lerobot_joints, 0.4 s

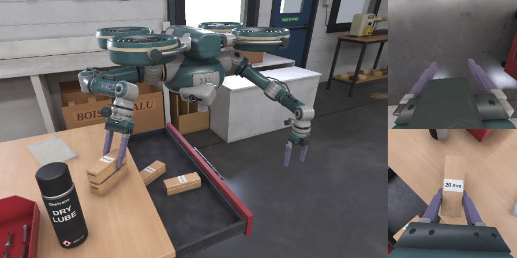R joints 54 88 -51 118 61 -87 -100, 330 -440 957, 32 -39 -86, -77 -64 0, 45. L joints 48 39 -47 67 56 -89 16, 397 295 778, 0 0 -100, 0 -100 0, 80. Torso joints 526. Camera 1027 -482 1412, -80 38 -46, 43 90 -1
{"right_j1.pos": 53.7, "right_j2.pos": 88.5, "right_j3.pos": -51.2, "right_j4.pos": 118.4, "right_j5.pos": 60.6, "right_j6.pos": -87.2, "right_j7.pos": -100.3, "right_grip.pos": 56, "left_j1.pos": 47.8, "left_j2.pos": 38.8, "left_j3.pos": -46.6, "left_j4.pos": 66.5, "left_j5.pos": 55.8, "left_j6.pos": -88.7, "left_j7.pos": 15.7, "left_grip.pos": 100, "t1.pos": 525.6}

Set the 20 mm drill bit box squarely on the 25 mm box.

{"right_j1.pos": 52.4, "right_j2.pos": 88.6, "right_j3.pos": -52.2, "right_j4.pos": 118.5, "right_j5.pos": 59.5, "right_j6.pos": -85.5, "right_j7.pos": -99.3, "right_grip.pos": 89, "left_j1.pos": 47.8, "left_j2.pos": 38.8, "left_j3.pos": -46.6, "left_j4.pos": 66.5, "left_j5.pos": 55.8, "left_j6.pos": -88.7, "left_j7.pos": 15.6, "left_grip.pos": 100, "t1.pos": 525.7}
